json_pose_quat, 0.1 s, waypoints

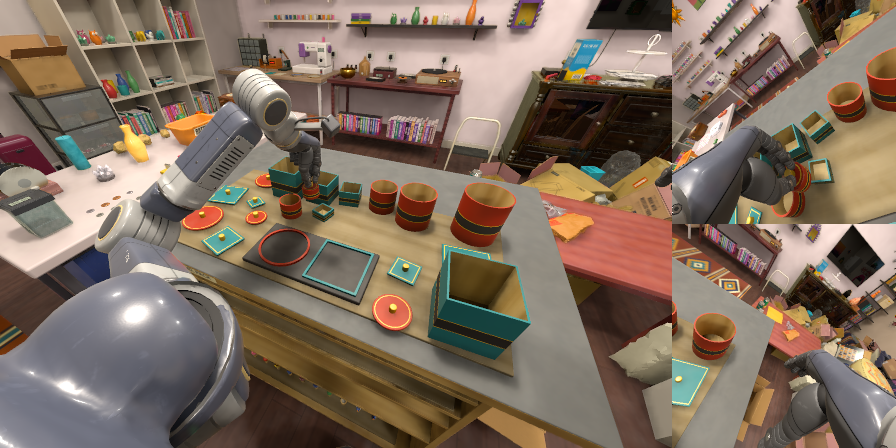R 555 -151 254, 0 0 -100, 100 0 0, 96, tips 15 -12 123, 21 106 124, 4 106 125, -13 107 122, -28 104 102. L 494 407 126, 4 2 -100, -95 -30 -5, 5, tips 15 -34 124, 24 -53 125, 6 -55 126, -10 -42 58, -21 -41 53. Base. Head 36 40. Camera 103 51 427, 62 45 -64, 58 -81 0
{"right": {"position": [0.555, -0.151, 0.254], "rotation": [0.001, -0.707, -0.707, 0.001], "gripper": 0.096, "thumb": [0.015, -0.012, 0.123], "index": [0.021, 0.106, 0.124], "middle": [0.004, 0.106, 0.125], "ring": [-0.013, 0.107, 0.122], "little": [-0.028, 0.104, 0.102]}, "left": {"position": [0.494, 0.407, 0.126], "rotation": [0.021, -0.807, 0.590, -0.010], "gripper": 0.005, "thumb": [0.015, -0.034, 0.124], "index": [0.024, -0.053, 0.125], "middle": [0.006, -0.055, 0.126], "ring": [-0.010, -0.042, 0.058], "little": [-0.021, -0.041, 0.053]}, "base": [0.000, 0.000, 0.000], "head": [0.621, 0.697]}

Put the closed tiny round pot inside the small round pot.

{"right": {"rotation": [0.000, -0.707, -0.707, 0.000]}, "left": {"position": [0.479, 0.460, 0.130], "rotation": [0.023, -0.844, 0.536, -0.015], "gripper": 0.000, "thumb": [0.015, -0.041, 0.123], "index": [0.024, -0.051, 0.124], "middle": [0.007, -0.050, 0.124]}, "base": [0.000, -0.001, 0.000], "head": [0.618, 0.697]}
